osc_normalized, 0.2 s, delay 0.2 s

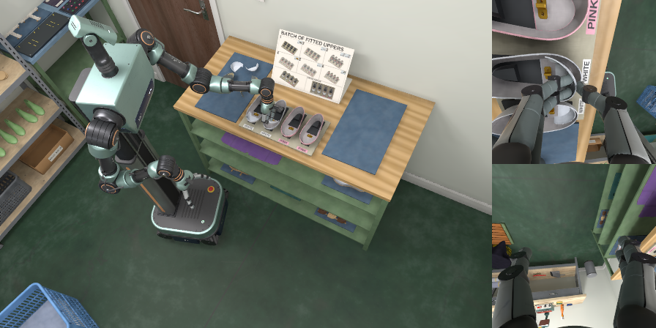R 362 -254 200, 37 0 -93, 26 96 10, 126, tips 0 -75 146, 12 74 147, -12 74 147. L 589 234 93, -4 -11 -99, -34 -93 12, 2, tips 0 9 145, 12 -9 147, -12 -11 146. Base. Camera 917 -906 1726, -21 46 -86, 97 19 -14

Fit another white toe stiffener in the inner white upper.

[0.000, 0.000, 0.000, 0.000, 0.000, 0.000, -1.00, 0.000, 0.000, 0.000, 0.000, 0.000, 0.000, 0.000, 0.000, 0.000, -0.007, 0.000, -0.075, 0.012, 0.001, 0.002, 1.00, 0.000, 0.000, 0.000, 0.000, 0.000, 0.000, 0.000, 0.000, 0.000, 0.000, 0.000, 0.000]
